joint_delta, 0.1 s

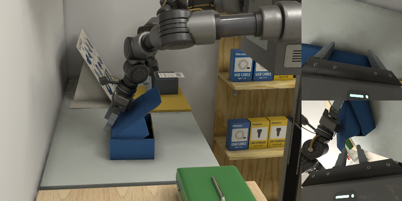R joints 80 47 -106 108 -15 16 -11, 496 -94 1041, 5 88 -48, -29 -45 -85, 30. L joints 88 0 -115 73 -57 -22 -18, 645 22 948, 47 -2 -88, -4 -100 0, 100. Torso joints 845. Camera 644 1407 1515, -10 -94 -33, -99 10 1

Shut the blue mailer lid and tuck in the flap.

R409492545414587667541500 L499501499501501498500500
